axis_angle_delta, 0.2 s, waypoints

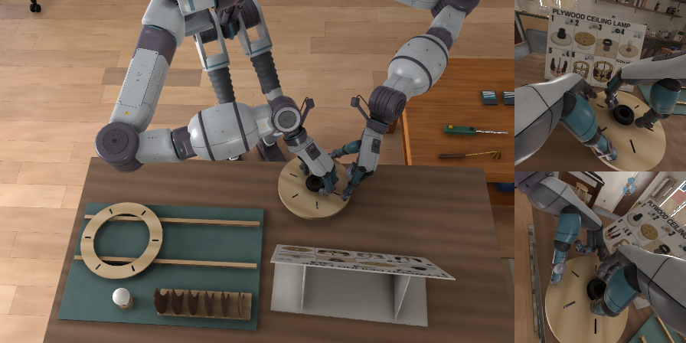R 644 -38 86, 0 -2 -100, 95 32 0, 57, tips 21 19 153, 34 97 155, 9 97 154. L 660 32 79, -14 -63 -77, -98 21 0, 85, tips 22 13 152, 22 -130 153, 8 -54 93. Base. Camera 1276 -447 1394, -48 17 -86, 40 91 -4

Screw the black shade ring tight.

right position: 0.1 -0.1 0.0; rotation: 0.02 0.00 1.00 37.6; gripper: 5.6; thumb: 0.0 0.0 0.0; index: 0.0 0.0 0.0; middle: 0.0 0.0 0.1
left position: 0.0 0.0 0.0; rotation: 0.09 0.99 -0.10 0.5; gripper: 8.4; thumb: 0.0 0.0 0.0; index: 0.0 0.0 0.0; middle: 0.0 0.0 0.0
base: 0.0 0.0 0.0
